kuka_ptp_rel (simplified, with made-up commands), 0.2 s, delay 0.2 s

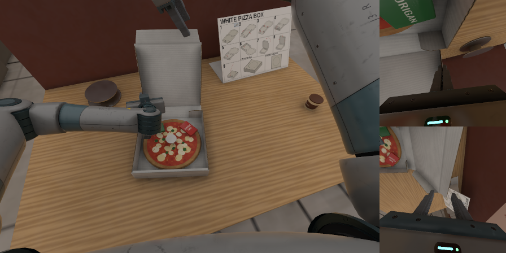R joints 110 1 -104 63 -94 100 -25, 755 -54 344, 28 -43 -86, 94 -7 34, 56. L joints 68 28 -100 117 1 -101 98, 680 140 100, 88 22 -43, -19 98 10, 2. Torso joints 714. Base. Head -6 54. Camera 128 -6 628, 57 -6 -82, -10 -100 0

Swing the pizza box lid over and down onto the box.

R: PTP_REL {A1 -0.55, A2 0.10, A3 -0.24, A4 0.50, A5 -0.31, A6 -0.44, A7 0.61}
L: PTP_REL {A1 0.00, A2 0.01, A3 -0.01, A4 0.08, A5 -0.03, A6 -0.08, A7 0.01}
L: GRIP(0.2)
